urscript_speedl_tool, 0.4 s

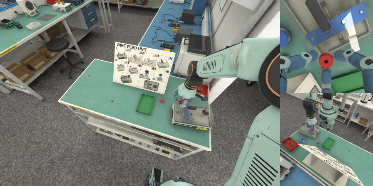R 244 579 350, -1 100 1, -94 0 -35, 32, tips 0 -24 146, 21 12 146, -21 12 146. Base. Camera 1525, 0 82 58, 100 0 0

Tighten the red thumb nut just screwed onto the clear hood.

speedl(in_tool([0.000, 0.000, 0.005, 0.00, 0.00, -1.93]), a=5)
rq_move(215)
set_thumb([0.000, 0.013, 0.000])
set_index([-0.014, -0.007, 0.000])
set_middle([0.014, -0.008, 0.000])
set_base([0.000, 0.000, 0.000])
